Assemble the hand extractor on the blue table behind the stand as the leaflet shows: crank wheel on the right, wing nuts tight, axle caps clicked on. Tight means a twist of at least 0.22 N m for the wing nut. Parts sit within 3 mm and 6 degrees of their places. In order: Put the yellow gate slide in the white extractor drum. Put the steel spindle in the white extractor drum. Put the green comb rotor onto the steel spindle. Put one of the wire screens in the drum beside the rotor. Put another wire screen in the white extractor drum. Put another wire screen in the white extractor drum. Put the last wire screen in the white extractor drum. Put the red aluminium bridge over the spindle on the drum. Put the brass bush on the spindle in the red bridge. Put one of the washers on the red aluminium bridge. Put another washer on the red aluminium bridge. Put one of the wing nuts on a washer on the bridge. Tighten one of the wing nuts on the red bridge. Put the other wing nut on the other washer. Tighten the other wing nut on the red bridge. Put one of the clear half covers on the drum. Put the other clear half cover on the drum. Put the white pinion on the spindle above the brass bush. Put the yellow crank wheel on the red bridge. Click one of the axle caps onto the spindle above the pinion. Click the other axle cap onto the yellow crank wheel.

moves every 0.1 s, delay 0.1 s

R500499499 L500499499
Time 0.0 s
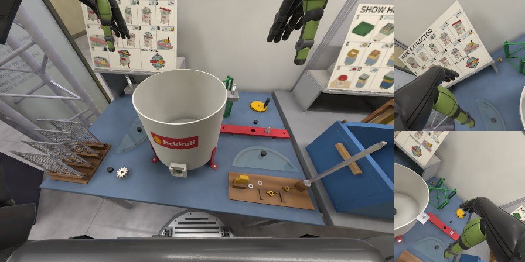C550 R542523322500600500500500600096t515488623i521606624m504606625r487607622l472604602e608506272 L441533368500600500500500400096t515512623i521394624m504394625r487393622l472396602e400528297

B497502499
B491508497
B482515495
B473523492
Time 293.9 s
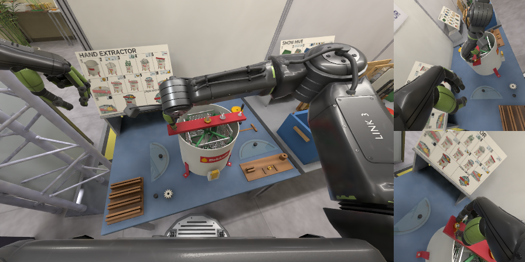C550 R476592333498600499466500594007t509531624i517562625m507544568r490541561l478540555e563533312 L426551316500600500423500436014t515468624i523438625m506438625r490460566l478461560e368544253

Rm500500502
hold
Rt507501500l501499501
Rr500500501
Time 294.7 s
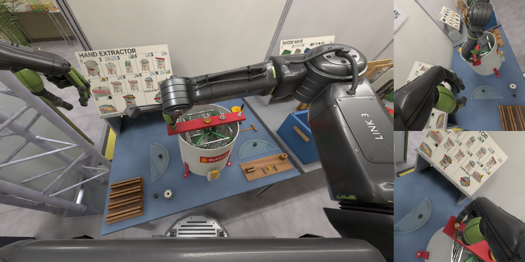C550 R476592333499600499466500594007t509531624i516562626m507544571r490541563l479539557e563533312 L426551316500600500423500436014t515468624i523438625m506438625r490460566l478461560e368544253

R504497501501512499500r500500501
R504497500501512500500m500500501l500500501
R504497500500510500500i498501500
R504497500500508499500m500500501r500500501
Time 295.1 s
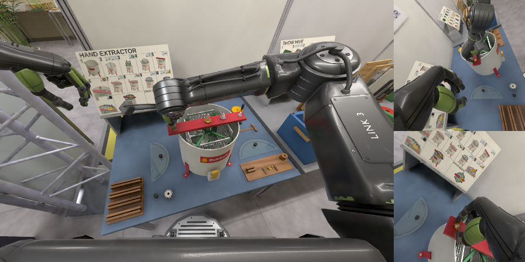C550 R476592333499600500481500598007t507531623i517562626m506544572r490541564l479539558e560532312 L426551316500600500423500436014t515468624i523438625m506438625r490460566l478461560e369544253

R504497500500506499500e493495499
R502499499500498500500t509500501e499500500
Re501503501
hold
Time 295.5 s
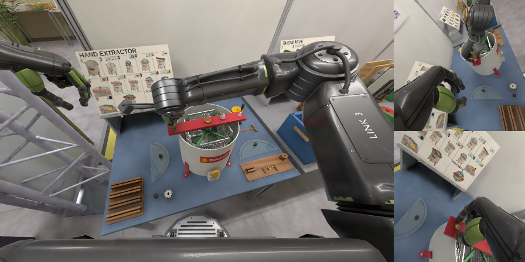C550 R476592333499600499481501598008t506531623i517562625m506544572r490541564l478540558e559532312 L426551316500600500423500436014t515468624i523438625m506438625r490460566l478461560e369544253

hold
hold
hold
hold
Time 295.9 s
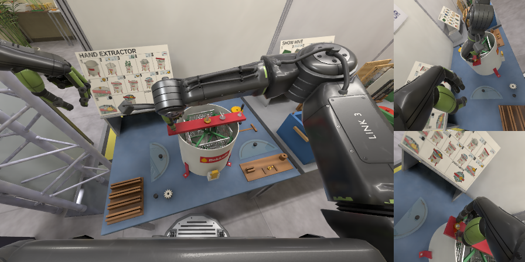C550 R476592333499600499481501598008t507531623i517562625m506544572r490541565l478540558e559532312 L426551316500600500423500436014t515468624i523438625m506438625r490460566l478461560e368544253

hold
hold
hold
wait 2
R504498499501494500500
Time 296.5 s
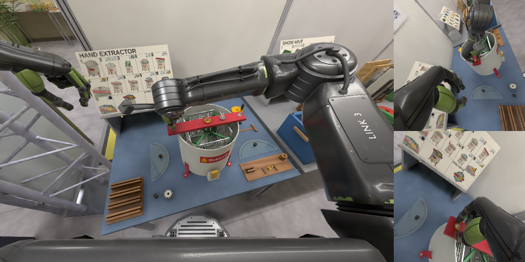C550 R476592333499600499481501598008t507530623i516562625m506544572r490541565l478540558e558532312 L426551316500600500423500436014t515468624i523438625m506438625r490460566l478461560e368544253

R505496500501486499500t508499501i499502500m500500501l500500501
R505495500500483499500t507498501i499503500r500499501
R504494500500484500500t505497501i499504500m500500502
R503490500501488500500r500500501
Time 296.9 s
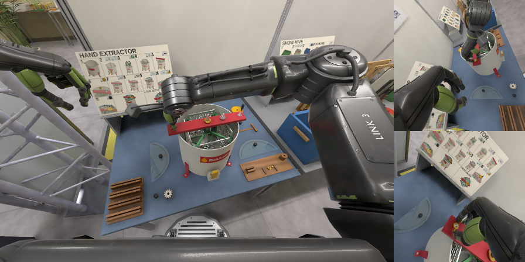C550 R477591333500600499461500592010t513529624i516564626m506544573r490540565l478539559e563533312 L426551316500600500423500436014t515468624i523438625m506438625r490460566l478461560e369544253

R502485500501493500500t502498500i498502500
R501481499500497500500t501499500
R502477499
R509473499i500499500e507484494
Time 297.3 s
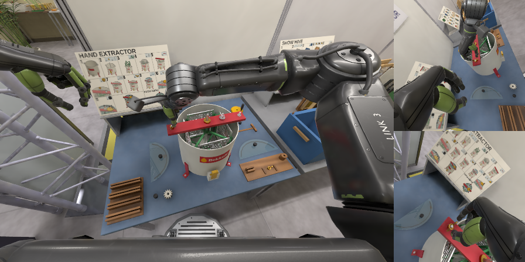C550 R477583333500600500453500588014t515527625i515567626m506544575r490540566l478540559e567531311 L426551316500600500423500436014t515468624i523438625m506438625r490460566l478461560e368544253

R519472498500501500500
R533478496
R546487496500501500500
R552497496
